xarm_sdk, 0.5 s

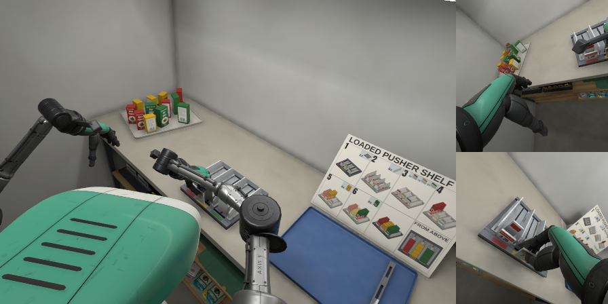R 564 80 85, -1 -15 -99, 89 -45 6, 0, tips 16 38 124, 24 53 126, 7 54 125, -10 43 56, -22 42 51. L 481 377 228, 0 0 -100, -100 0 0, 96, tips 15 12 123, 21 -106 124, 4 -106 125, -13 -107 122, -28 -104 102. Base. Camera -56 -194 772, 77 22 -60, 32 -95 6
right.set_servo_cartesian([564.4, 80.0, 84.9, 176.8, 8.0, 62.9])
right.set_gripper_position(2)
right.move_thumb(16.4, 38.3, 123.8)
right.move_index(23.9, 53.5, 125.7)
right.move_middle(6.7, 53.6, 125.2)
right.move_ring(-9.8, 43.3, 55.7)
right.move_little(-21.8, 42.1, 51.2)
left.set_servo_cartesian([481.0, 377.1, 227.7, 180.0, 0.0, -90.0])
left.set_gripper_position(850)
left.move_thumb(15.1, 12.0, 123.1)
left.move_index(21.1, -105.7, 124.2)
left.move_middle(4.0, -106.2, 125.3)
left.move_ring(-12.5, -106.9, 121.5)
left.move_little(-28.1, -104.4, 102.2)
base.move(0.0, 0.0, 0.0)

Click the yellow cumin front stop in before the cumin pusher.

right.set_servo_cartesian([584.4, 69.2, 76.0, 174.5, 9.7, 63.9])
right.set_gripper_position(0)
right.move_thumb(17.1, 50.6, 119.6)
right.move_index(21.7, 44.8, 122.4)
right.move_middle(5.2, 47.0, 121.7)
right.move_ring(-9.9, 43.5, 55.3)
right.move_little(-21.4, 41.3, 51.3)
left.set_servo_cartesian([481.1, 377.2, 227.7, 180.0, 0.0, -90.0])
base.move(0.0, -0.1, 0.0)
